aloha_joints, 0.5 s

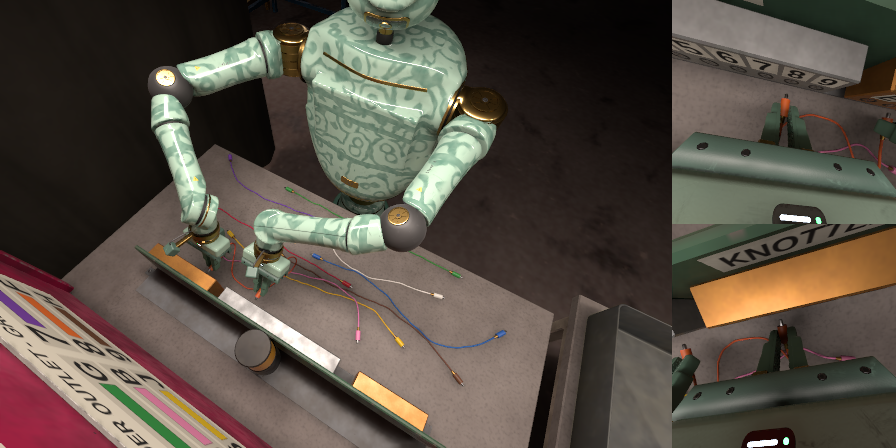R joints 96 34 -117 89 -119 65 -136, 551 -202 62, 23 1 -97, -1 -100 -1, 12. L joints 86 0 -108 75 -147 80 -114, 542 -47 61, 46 0 -89, 0 -100 0, 12. Torso joints 372. Base. Camera 692 236 842, -47 -23 -85, -50 86 4
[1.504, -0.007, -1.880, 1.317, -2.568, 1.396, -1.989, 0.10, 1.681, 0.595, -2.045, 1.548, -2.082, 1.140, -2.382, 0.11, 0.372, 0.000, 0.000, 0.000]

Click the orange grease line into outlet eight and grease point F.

[1.568, -0.062, -2.048, 1.303, -2.646, 1.284, -1.759, 0.00, 1.664, 0.554, -2.035, 1.442, -2.043, 1.131, -2.451, 0.00, 0.372, 0.000, 0.000, 0.000]
